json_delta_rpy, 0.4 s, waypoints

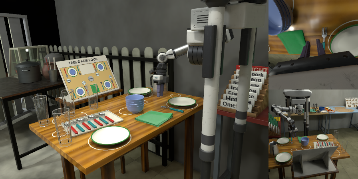R 572 -102 837, -2 14 -99, 17 -98 -14, 22. Base. Camera -231 838 1216, 71 -65 -27, -68 -73 -5

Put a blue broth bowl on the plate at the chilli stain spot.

{"arm": {"position": {"x": 104.6, "y": 67.1, "z": 45.0}, "rotation": {"roll": 6.8, "pitch": 1.1, "yaw": 6.6}}, "base": {"forward": 0.0, "left": 0.1, "turn_left": 0.0}}
